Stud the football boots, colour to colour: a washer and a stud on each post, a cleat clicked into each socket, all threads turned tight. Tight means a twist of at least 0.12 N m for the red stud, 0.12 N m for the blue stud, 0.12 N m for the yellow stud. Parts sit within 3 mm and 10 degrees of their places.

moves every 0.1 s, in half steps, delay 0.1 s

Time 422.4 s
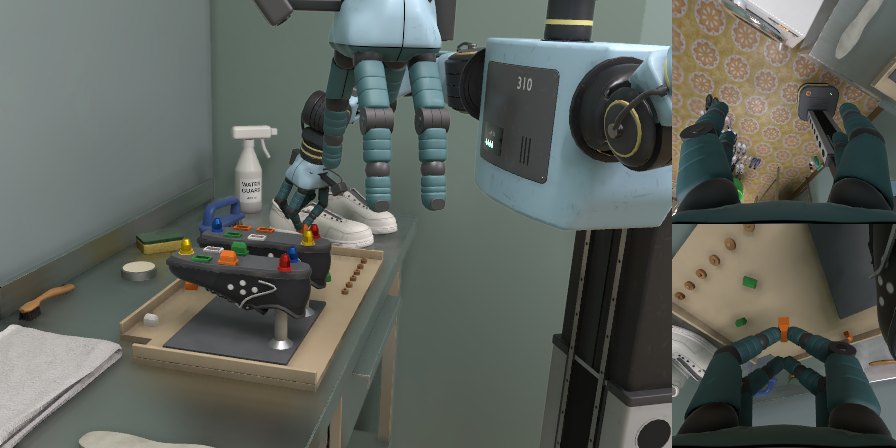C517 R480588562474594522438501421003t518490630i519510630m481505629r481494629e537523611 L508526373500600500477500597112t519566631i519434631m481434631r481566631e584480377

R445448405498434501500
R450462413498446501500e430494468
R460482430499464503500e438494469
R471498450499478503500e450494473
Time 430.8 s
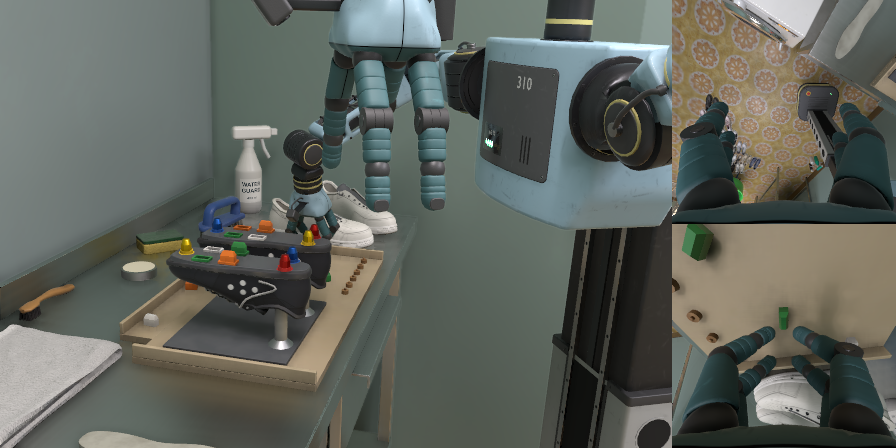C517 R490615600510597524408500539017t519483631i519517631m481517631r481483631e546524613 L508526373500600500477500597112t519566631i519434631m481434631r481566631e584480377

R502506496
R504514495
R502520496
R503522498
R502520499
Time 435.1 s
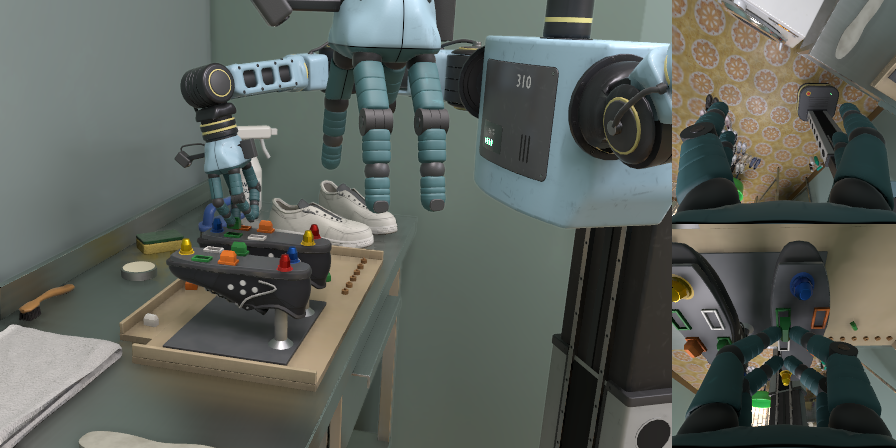C517 R461581530526596494523500597006t519490631i519513631m481507630r481491630e503522586 L508526372500600500477500597112t519566631i519434631m481434631r481566631e584479376

Rt500502500
Ri500495498m500499500r500501500
Rt500503499
Ri500496499m500499500r500501500
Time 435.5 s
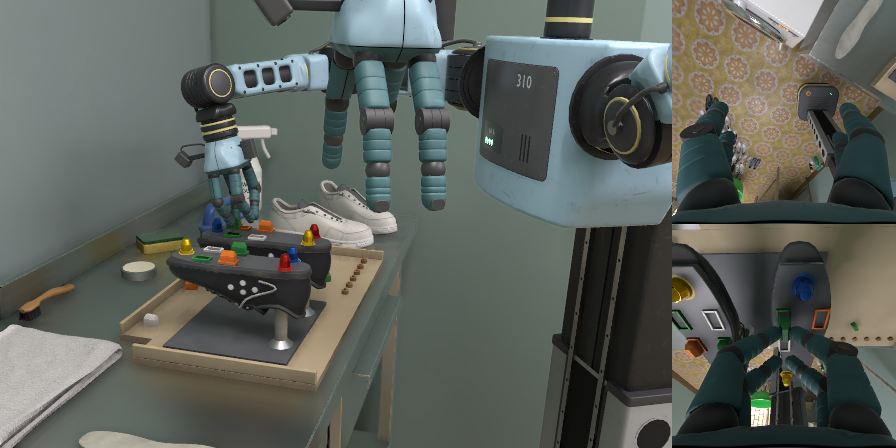C517 R461581530526596494523500597006t519490632i519513631m481508630r481491630e503522586 L508526373500600500477500597112t519566631i519434631m481434631r481566631e584479377

R502500503i500497499m500501500r500499500
Rt500502499
Ri500497499
Rm500501500r500499500
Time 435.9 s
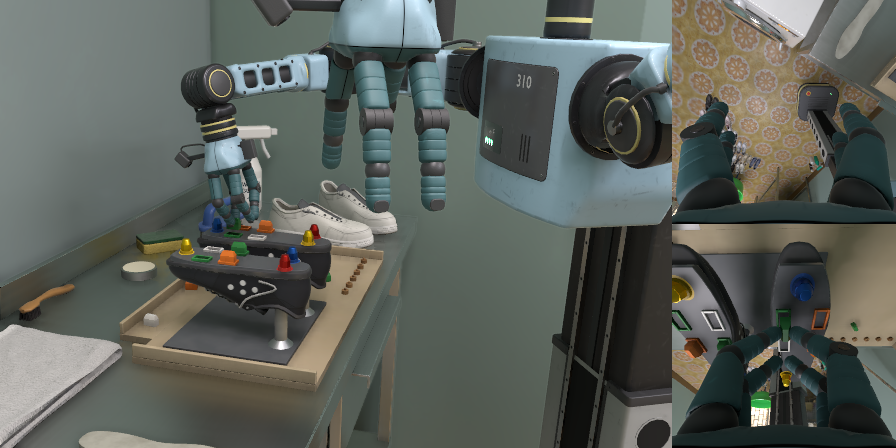C517 R461581531526597494523500597006t519490631i519513631m481509630r481490630e503522586 L508526373500600500477500597112t519566631i519434631m481434631r481566631e584479377

Ri500498499
Ri500497499
Ri500496499m500499500r500501500
R502500499t500503499i500494498m500498499r500502499
R502502496m500497499
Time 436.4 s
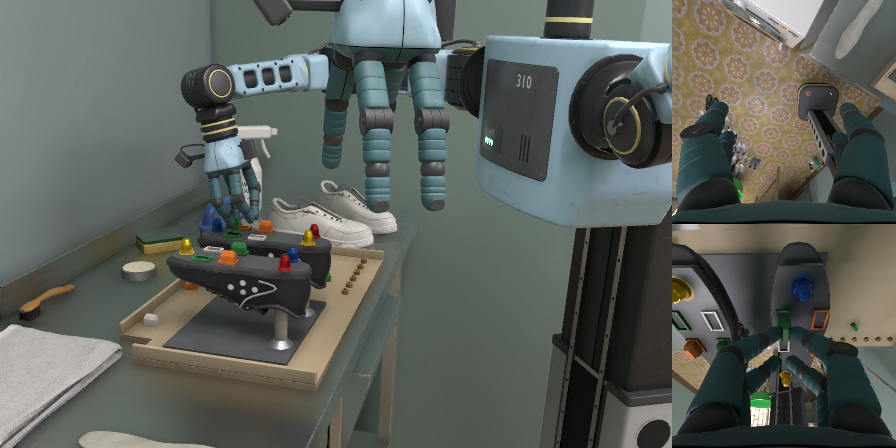C517 R461581531526596494523500597006t519490631i519513631m481509630r481490630e503522586 L508526373500600500477500597112t519566631i519434631m481434631r481566631e584479377

R502504496i500495498m500498499
R502506499m500499500
R502508499m500501500
R503508501t500502499
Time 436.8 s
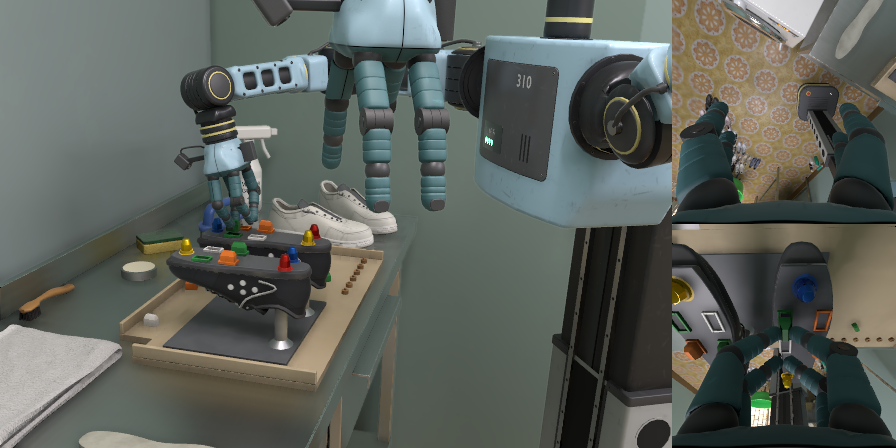C517 R461582530526596494523500597006t519490631i519513631m481507630r481491629e503522586 L508526373500600500477500597112t519566631i519434631m481434631r481566631e584479377

R503508501i500496498
R503508501
R501508502t500504499i500494498m500498500r500502500
Rt500506498i500491497m500495499r500504499
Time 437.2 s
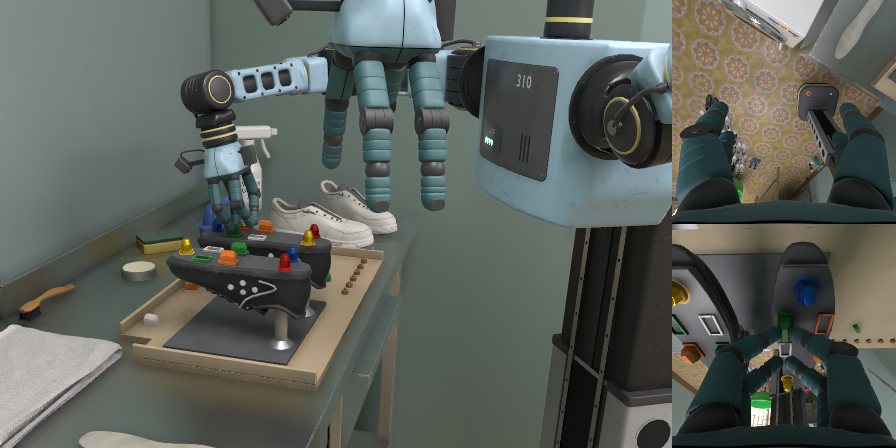C517 R461583530526596494523500597006t519490631i519512631m481508630r481492629e503523586 L508526373500600500477500597112t519566631i519434631m481434631r481566631e584479377

Ri500490496m500494498r500505498
R503500501t500505498i500492497m500497499r500503499
Rt500504499i500494498m500500499r500501500
Rt500503499i500495498m500501500r500499500
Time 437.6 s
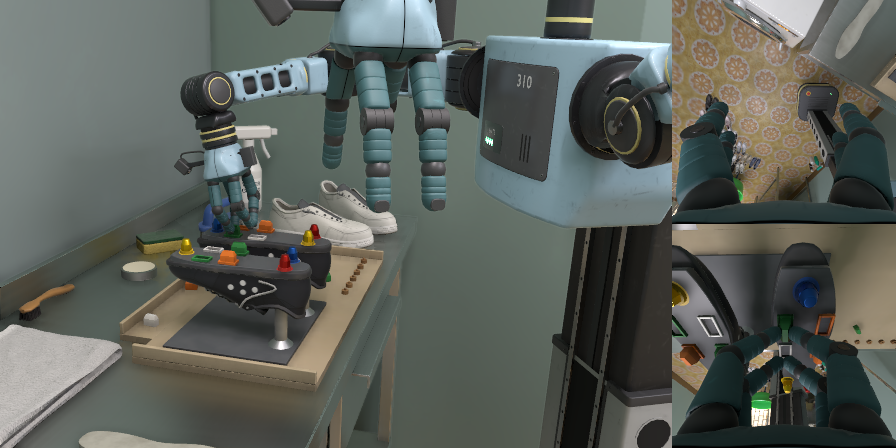C517 R461584530525597494523500597005t518491631i519512631m481506629r481492629e503523586 L508526373500600500477500597112t519566631i519434631m481434631r481566631e584479377

Rt500505498i500492497m500497499r500503499
R503504501t500515492i500477488m500482490r500517490
R503508501t500525484i500463474m500469477r500531477
R503514501t500530479i500457464m500463467r500537468
